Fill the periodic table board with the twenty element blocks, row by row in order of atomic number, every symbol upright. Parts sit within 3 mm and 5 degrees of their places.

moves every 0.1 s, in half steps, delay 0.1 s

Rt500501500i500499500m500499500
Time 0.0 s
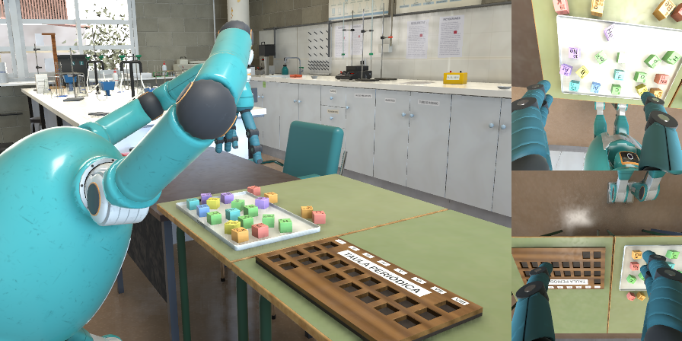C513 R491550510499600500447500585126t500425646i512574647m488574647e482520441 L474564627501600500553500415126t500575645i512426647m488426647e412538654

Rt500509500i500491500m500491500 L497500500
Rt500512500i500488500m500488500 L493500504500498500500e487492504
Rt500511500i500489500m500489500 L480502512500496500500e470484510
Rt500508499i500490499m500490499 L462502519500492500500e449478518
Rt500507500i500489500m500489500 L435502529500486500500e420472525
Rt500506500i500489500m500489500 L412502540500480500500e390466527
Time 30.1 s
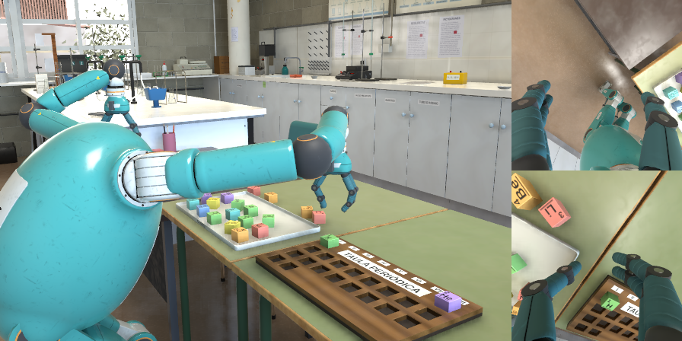C513 R551603576500600500593500464044t500469645i512530647m488530647e528553506 L379567671500600500597500476126t500575645i512426647m488426647e318544648

R472516584500446500500
R480514558503462500500
R489510534503478500500
R496506516
R497502506500498500500
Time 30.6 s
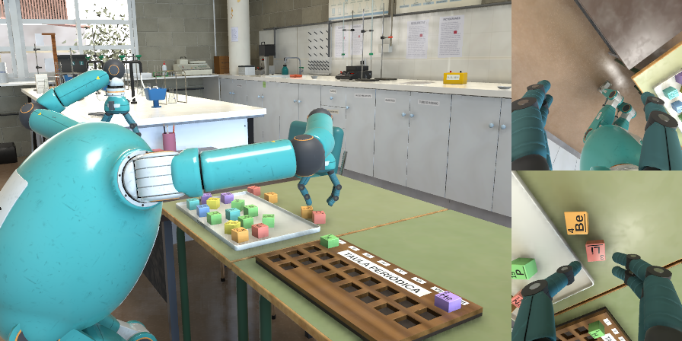C513 R544606596500600500600500506044t500469645i512530647m488530647e527556524 L379567671500600500597500476126t500575645i512426647m488426647e318544648

hold
hold
hold
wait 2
R501512501
R501524504
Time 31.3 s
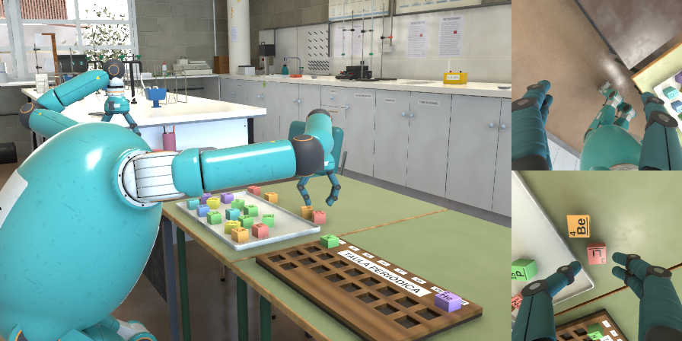C513 R544607597500600500600500507044t500469645i512530647m488530647e527556525 L379567671500600500597500476126t500575645i512426647m488426647e318544648

R501536504500498500500
R501538501t500503500i500497500m500497500e501512501
R500534500
R500522500i500497500m500497500
R500512500t500505500i500495500m500495500
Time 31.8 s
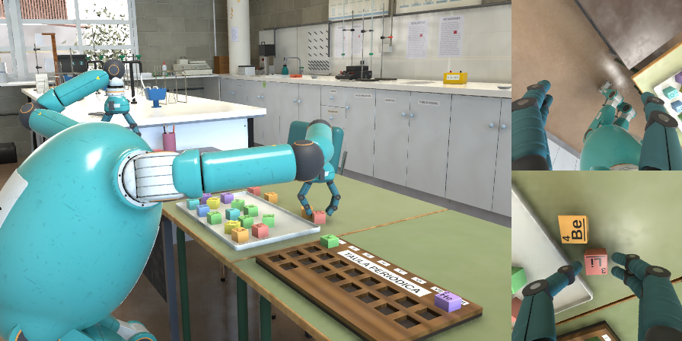C513 R544615598500600500600500508041t500471645i512529647m488528647e527559525 L380567671500600500597500476126t500575645i512426647m488426647e318544648

R500504500i500495500m500495500
Rt500505500i500495500m500495500
Rt500501500i500499500m500499500
Rt500503499i500498499m500498499
Rt500504499
Rt500505499i500496499m500496499
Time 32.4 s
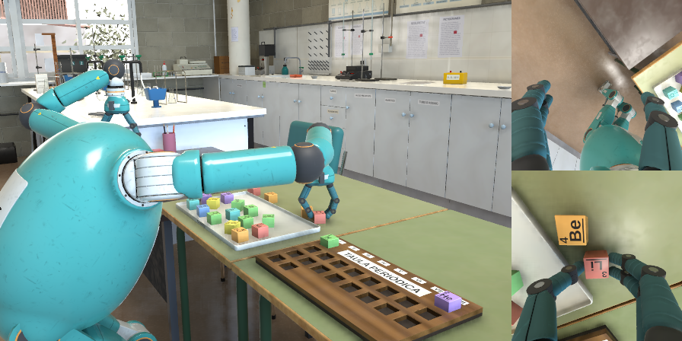C513 R544617598500600500600500508032t500475645i512524647m488524647e527560525 L379567671500600500597500476126t500575645i512426647m488426647e318544648

hold
R500498500
R500494500
R500488500
R500480500
R500470500
